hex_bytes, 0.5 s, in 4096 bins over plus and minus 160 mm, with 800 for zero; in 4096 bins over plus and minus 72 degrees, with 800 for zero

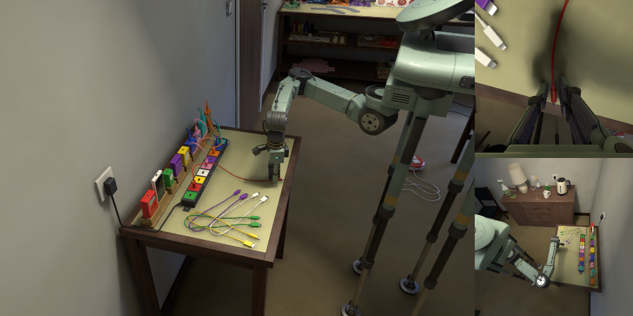R 142 853 1060, 4 100 0, -5 1 100, 20. Base. Camera 872, 0 58 81, 100 0 0

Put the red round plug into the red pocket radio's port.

7FC7FF8057FF8027F9FFF800800800
